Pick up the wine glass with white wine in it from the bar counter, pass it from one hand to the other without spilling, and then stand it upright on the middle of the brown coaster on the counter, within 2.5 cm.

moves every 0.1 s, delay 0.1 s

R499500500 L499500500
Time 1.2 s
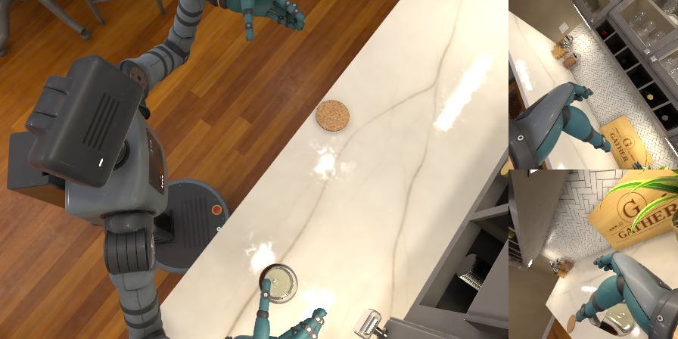C573 R517677238545509589588514454096t515488623i521606624m504606625r487607622l472604602e436726212 L509658375539496408408496461096t515512623i521394624m504394625r487393622l472396602e441721403

R498499500499500500500
R497499499498500500500
R496499498496499501500
R494499497493499502500
R492498495490499503500
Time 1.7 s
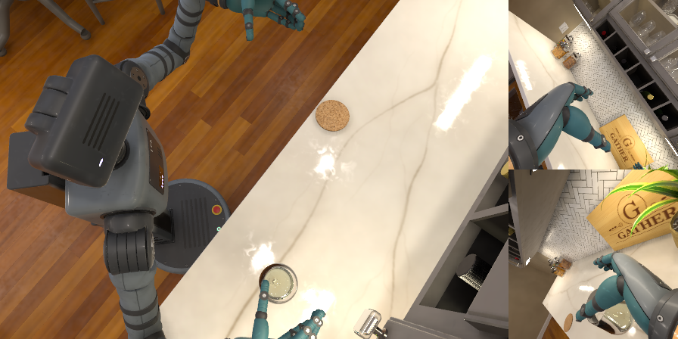C573 R515677237544518588588512454096t515488623i521606624m504606625r487607622l472604602e436724210 L510658375539496408408496461096t515512623i521394624m504394625r487393622l472396602e441721403

R490497493488498503500
R489496493486498504500
R488496493484498504500
R487496492482498504500
R487497492483497505500
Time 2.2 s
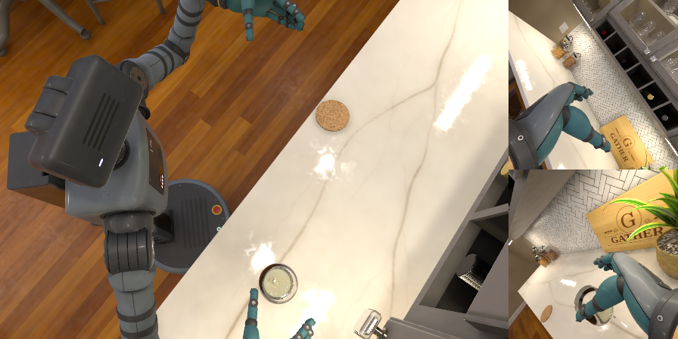C573 R510677233539543581589505454096t515488623i521606624m504606625r487607622l472604602e437714203 L509658375539496408408496461096t515512623i521394624m504394625r487393622l472396602e441721403

R488497493485497505500
R490497495486498504500
R491498496488499503500
R493499497491499502500
R495499498494499501500
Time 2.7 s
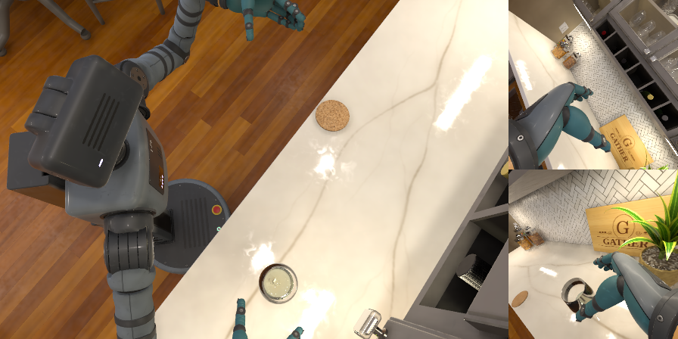C573 R505676229533565569590501457096t515488623i521606624m504606625r487607622l472604602e439706199 L509658375539496408408496461096t515512623i521394624m504394625r487393622l472396602e441721403

R496499499496499501500
hold
R498500500499500500500
hold
hold
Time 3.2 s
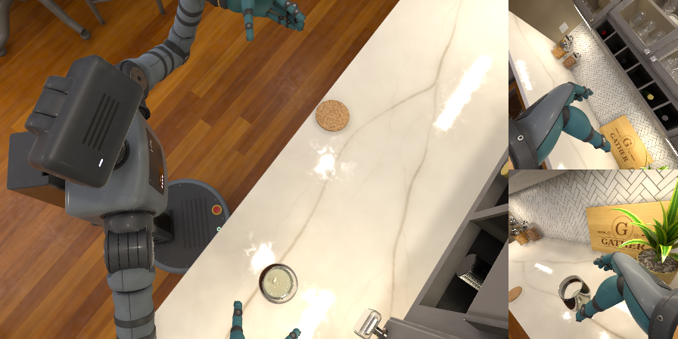C573 R504676229532567567590500457096t515488623i521606624m504606625r487607622l472604602e439705199 L509658375539496408408496461096t515512623i521394624m504394625r487393622l472396602e441721403

hold
hold
R499499501
R498499501
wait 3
R499502502
R501505505
R503511508
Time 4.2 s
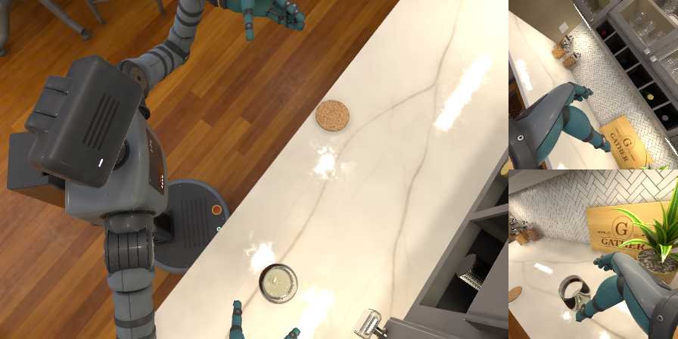C573 R504677230532567567590500457096t515488623i521606624m504606625r487607622l472604602e439706199 L509658375539496408408496461096t515512623i521394624m504394625r487393622l472396602e441721403

R504515512
R506519517
R509520520
R509519520
R507516518t500502501i500498501m500497500r500497500l500498501
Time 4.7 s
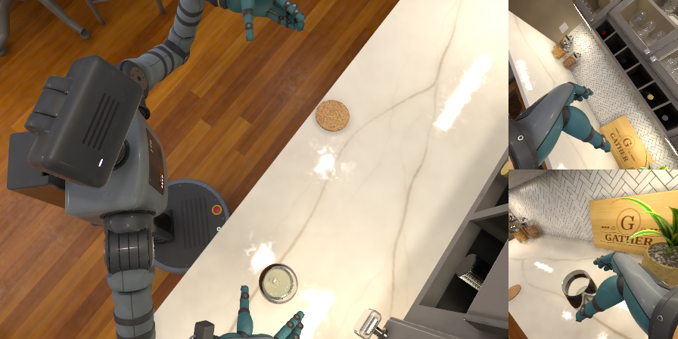C573 R508687238532567567590500457096t515488623i521606624m504606625r487607622l472604602e436711202 L510658375539496408408496461096t515512623i521394624m504394625r487393622l472396602e441721403

R505512515t500504501m500499500
R504508512t500510503i500495502m500498501r500495500l500496502
R503505509t500502501i500497501m500496500l500498501
R501503505t500506501i500497501m500498500
R500501502t500511502i500495501m500497500
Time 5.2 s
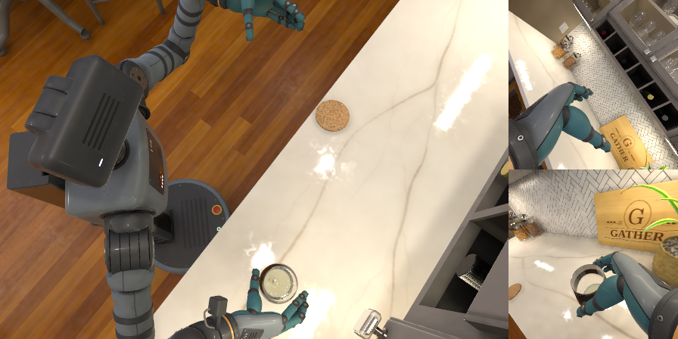C573 R511692245532567567590500457093t515494625i521601626m504603626r488602622l472601604e436712202 L509658375539496408408496461096t515512623i521394624m504394625r487393622l472396602e441721403

Rt500499500i500500499
Rt500503501i499500500m500498500
Rt500506501i500499501m500497500r500496500l500497502
Rt500517502i500493502m500495500
Rt500517501i500491502m500495500r500496500
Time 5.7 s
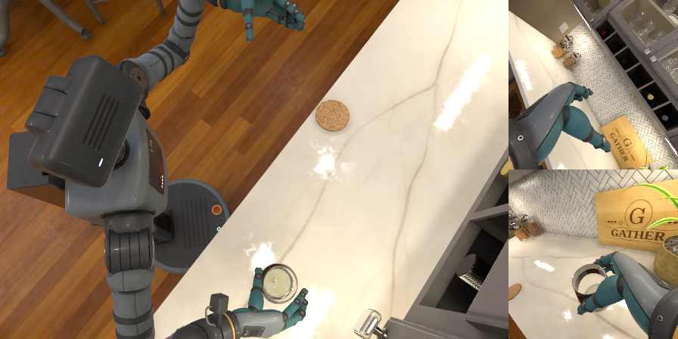C573 R512692245532567567590500457078t515504627i521597627m504599626r488598622l472599605e436712202 L509658375539496408408496461096t515512623i521394624m504394625r487393622l472396602e441721403

Rt500487497i500501498r500497500l500501500
Ri500506499m500493500r500492500l500497501
Rm500489499r500489500l501492503
Rt500505501i500500501m500499500r500498500l500497501
Rt500519502i500490502m500499500r500502500l500501500
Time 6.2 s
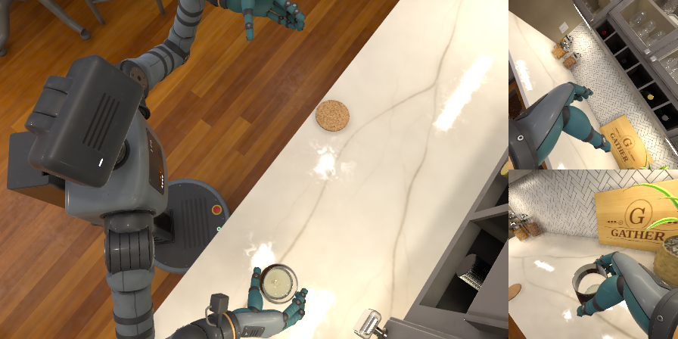C573 R512692245532567567590500457088t515493624i521601625m504589625r488589622l473590609e436712202 L510658375539496408408496461096t515512623i521394624m504394625r487393622l472396602e441721403

Rt500526502i500486502m500499500r500504500
Rm500497500r500501500
Rm500493500
Rt500513499m500492499r500499500l500499500
hold
